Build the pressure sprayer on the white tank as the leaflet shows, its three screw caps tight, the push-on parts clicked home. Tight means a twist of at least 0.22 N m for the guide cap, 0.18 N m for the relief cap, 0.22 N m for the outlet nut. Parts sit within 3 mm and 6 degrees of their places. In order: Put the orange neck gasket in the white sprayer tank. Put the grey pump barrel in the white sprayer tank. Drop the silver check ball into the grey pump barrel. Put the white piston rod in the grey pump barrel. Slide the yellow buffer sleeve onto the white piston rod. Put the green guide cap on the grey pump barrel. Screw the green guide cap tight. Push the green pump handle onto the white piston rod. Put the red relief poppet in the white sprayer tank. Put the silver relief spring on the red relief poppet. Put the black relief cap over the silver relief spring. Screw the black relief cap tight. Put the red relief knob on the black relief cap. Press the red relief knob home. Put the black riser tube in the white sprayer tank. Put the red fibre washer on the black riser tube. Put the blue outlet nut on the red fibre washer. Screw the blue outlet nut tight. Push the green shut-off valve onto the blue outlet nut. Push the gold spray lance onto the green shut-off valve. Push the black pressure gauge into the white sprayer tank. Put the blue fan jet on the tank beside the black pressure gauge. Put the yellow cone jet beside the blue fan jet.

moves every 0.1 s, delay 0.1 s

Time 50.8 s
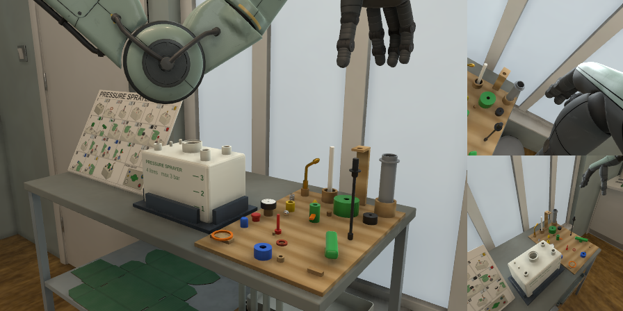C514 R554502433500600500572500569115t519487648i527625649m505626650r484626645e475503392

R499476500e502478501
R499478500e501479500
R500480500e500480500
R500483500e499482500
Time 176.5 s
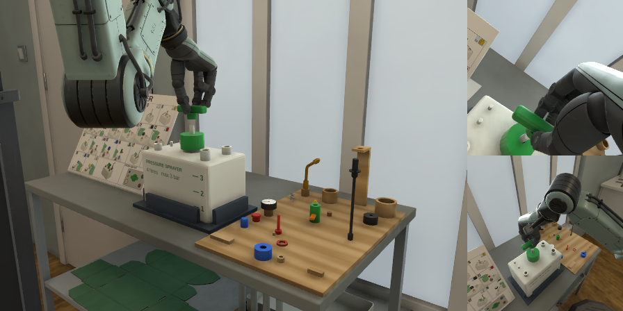C514 R473534502500600500564500576017t520538648i531574650m508574649r487551567e453516399

hold
R500505499501499501500
R500510498501498501500
R500510497
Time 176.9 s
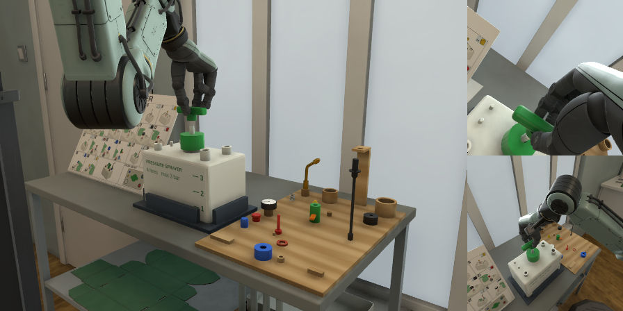C514 R473535501499600501564500577017t520538648i531574650m508574649r487551567e453516398

R500508498
R500507500
R500507500
R500507500
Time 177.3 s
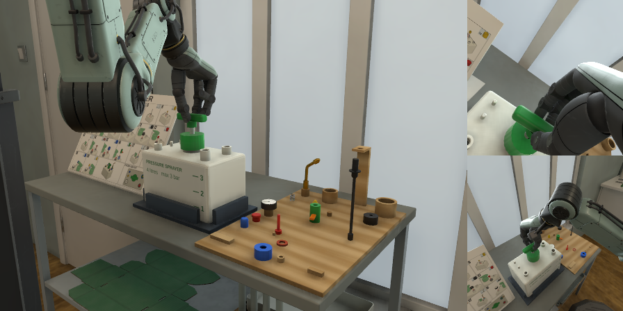C514 R473539501499600501563500578017t520538648i531574650m508574649r487551567e453517396

R500507500
hold
hold
hold
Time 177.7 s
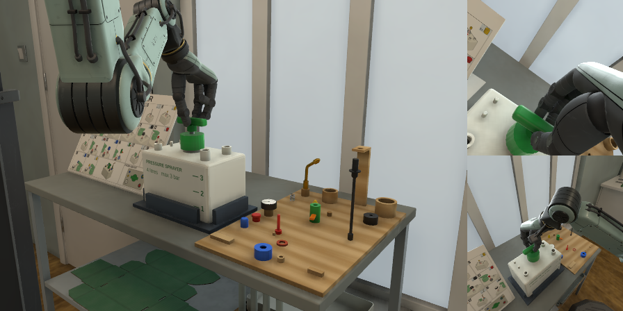C514 R473541501499600501563500578017t520538648i531574650m508574649r487551567e453517395

Rt502519495i498490497m499491497r500501501
Rt504534486i497482493m499484493r500500502
Rt506547476i496475489m499477488r500500501
hold
Rt506547475i496474489m496476488r500501499
R500501500i496476489
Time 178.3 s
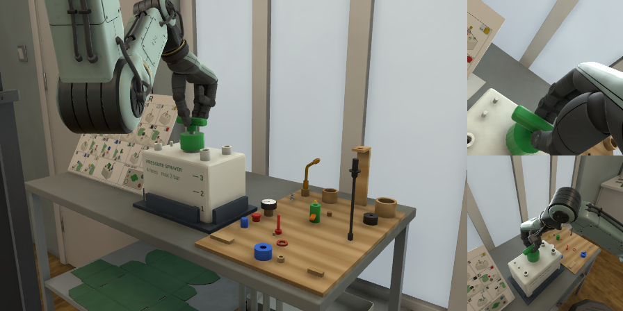C514 R473541501499600501563500578015t520539648i531572649m514573649r487551569e453517395

R500504500i496476490
R500508500
R500511500
R500515500
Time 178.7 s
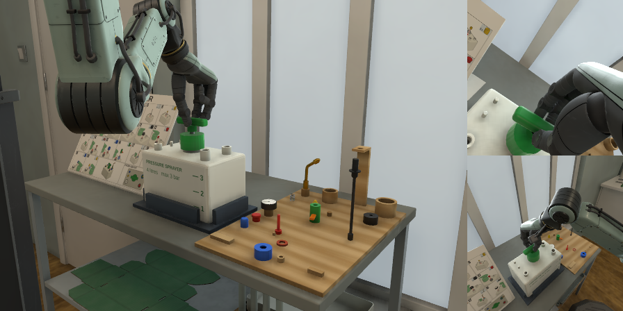C514 R473541501499600502563499578015t519539648i531573649m508574650r487552568e453517395

R500518500
R500521500
hold
hold
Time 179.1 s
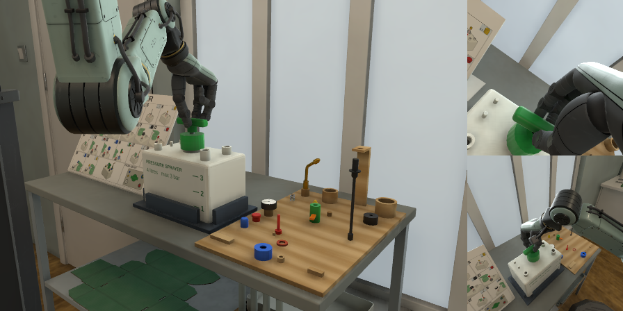C514 R473542501499600503563498578015t518539648i531572649m508573649r487552568e453517394

hold
R500512500
R500505499
R500502500
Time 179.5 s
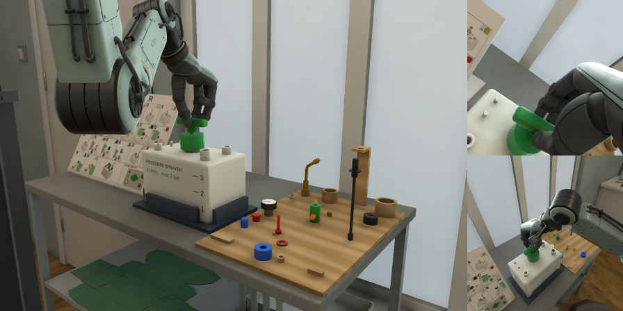C514 R473542501499600502563499578015t518539648i531572649m508573649r487552568e453517394

R500499500
R500499499
hold
hold
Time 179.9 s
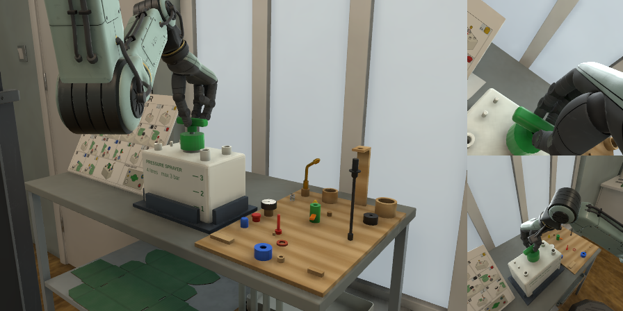C514 R473541501499600501563500578015t518539648i531572649m508574649r487552568e453517395

hold
Rt507542480i496479491m498479489r500500499
Rt506536485i496483494m499482492
R500499500500503500500t505529489i497486495m500485494r500500498
R500499500500506500500t503522493i498489497m500489496
R500500500500505500500t502518495i499491497m499491496
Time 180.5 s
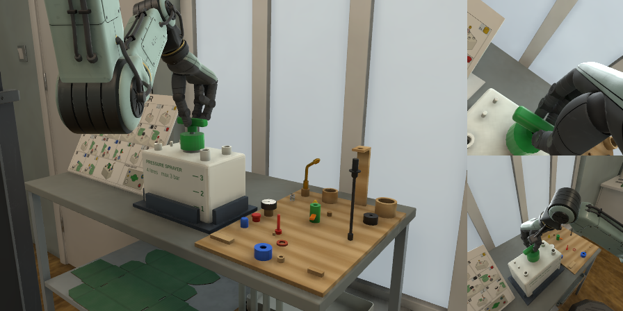C514 R473541501499600501564500576016t519538648i530573650m509574650r487552567e453517395

Rt502516496i499493498m499492497r500500501
Rt501515496m499493497
Rt501514496i499494498
Rt501513497m500494498
